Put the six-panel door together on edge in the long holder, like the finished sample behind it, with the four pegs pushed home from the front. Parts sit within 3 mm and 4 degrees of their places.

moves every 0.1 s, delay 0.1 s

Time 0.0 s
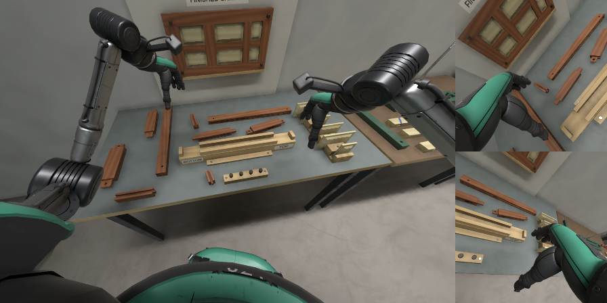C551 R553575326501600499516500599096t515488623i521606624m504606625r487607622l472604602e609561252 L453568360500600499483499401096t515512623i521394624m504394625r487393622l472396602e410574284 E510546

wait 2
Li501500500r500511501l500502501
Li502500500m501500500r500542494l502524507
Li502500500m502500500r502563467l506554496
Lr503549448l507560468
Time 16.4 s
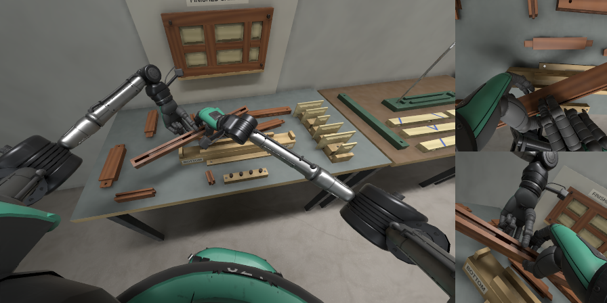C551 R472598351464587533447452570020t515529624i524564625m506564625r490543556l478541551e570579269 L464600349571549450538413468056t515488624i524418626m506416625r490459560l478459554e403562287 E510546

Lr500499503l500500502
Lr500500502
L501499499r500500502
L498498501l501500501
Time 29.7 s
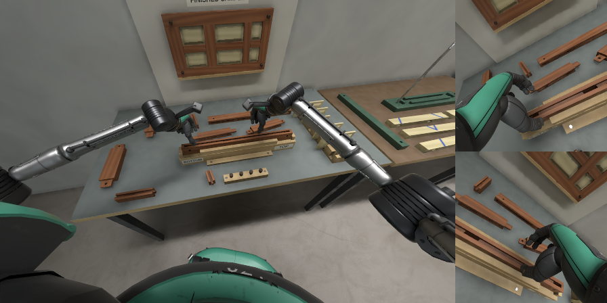C551 R528604364497600503479496598042t515518624i524575626m506575625r490540566l479539560e583571270 L462607354522598503519499402060t515491624i523416625m507416625r490460566l479461560e389561275 E510546

R548486516503497500500 L525511542499497509500
R548486515504496500500 L523522539499497508500
R548486514504496500500 L520528536499497507500
R548486514503497500500 L518531531500497506500
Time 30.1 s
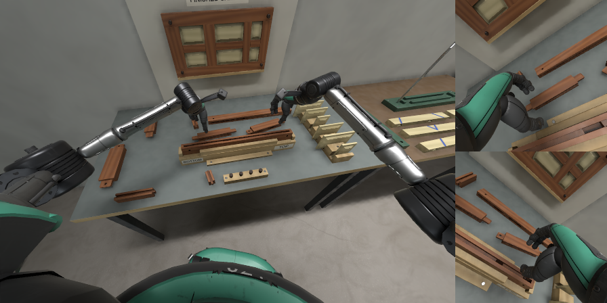C551 R547599370496600507475492596042t515518624i524575626m506575625r490540566l479539560e590567268 L471608369510599501522499402060t515491624i523416625m507416625r490460566l479461560e409566289 E510546

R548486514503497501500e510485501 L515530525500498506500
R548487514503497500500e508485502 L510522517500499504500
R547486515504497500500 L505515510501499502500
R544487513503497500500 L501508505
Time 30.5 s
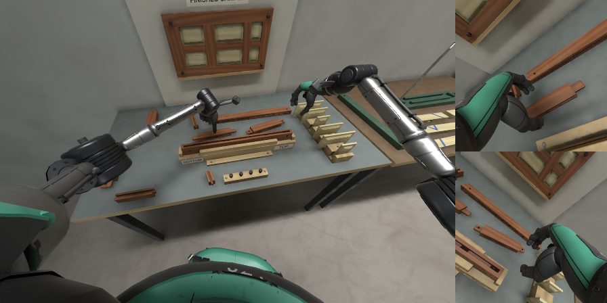C551 R568593376495599511470488595042t515518624i524575626m506575625r490540566l479539560e595561268 L478621382501600499525499403060t515491624i523416625m507416625r490460566l479461560e426568296 E510546

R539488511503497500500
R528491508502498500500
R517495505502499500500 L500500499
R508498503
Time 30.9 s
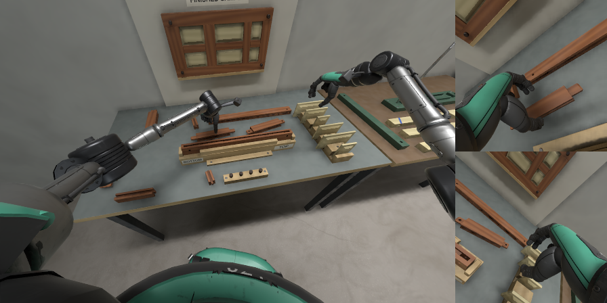C551 R587588383493599515466483592042t515518624i524575626m506575625r490540566l479539560e594555271 L479623384500600500526500403060t515491624i523416625m507416625r490460566l479461560e428568296 E510546

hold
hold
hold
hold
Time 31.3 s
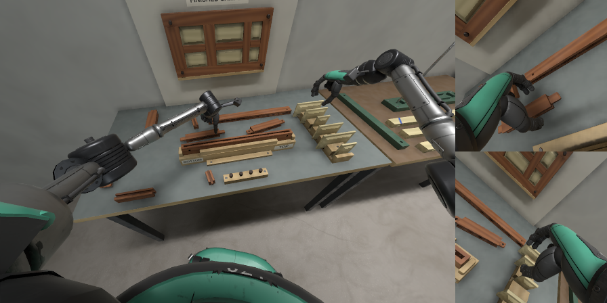C551 R589587383493598516465482592042t515518624i524575626m506575625r490540566l479539560e594554272 L479623384500600500526500403060t515491624i523416625m507416625r490460566l479461560e427568296 E510546

hold
L494500499
L486500498
L474500497e478497495
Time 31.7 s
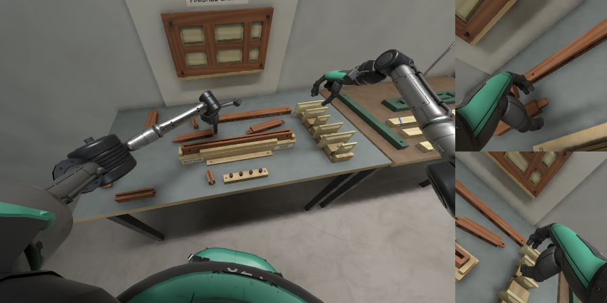C551 R589587383494598516465482592042t515518624i524575626m506575625r490540566l479539560e594554272 L478623383500600500526500403060t515491624i523416625m507416625r490460566l479461560e427568296 E510546

L464499496
L459499495
L461500495
L470500496
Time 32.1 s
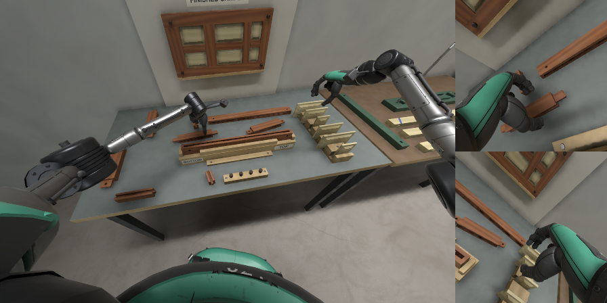C551 R589587383494598516465482592042t515518624i524575626m506575625r490540566l479539560e594554272 L464623382500600500526500403060t515491624i523416625m507416625r490460566l479461560e415567292 E510546

L482500497
L492499499
hold
hold
